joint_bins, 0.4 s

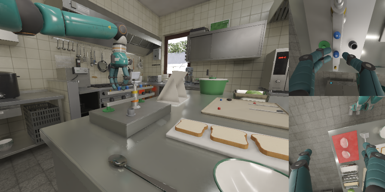R joints -3 147 14 63 -37 106 85, 385 -456 444, 0 0 -100, 0 100 0, 126, tips 0 -75 146, 12 74 147, -12 74 147. L joints 79 88 -60 74 -83 97 -76, 476 528 177, -2 2 -100, 14 -99 -2, 27, tips 0 22 145, 12 -22 147, -12 -22 147. Torso joints 470. Base. Head 45 10. Camera 173 66 228, 70 70 -17, 71 -71 0

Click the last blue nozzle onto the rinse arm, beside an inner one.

128 128 128 128 128 128 128 255 128 128 128 128 128 128 128 128 128 141 127 132 121 126 145 126 55 128 128 128 128 128 128 128 128 128 128 128 128 128 128 128
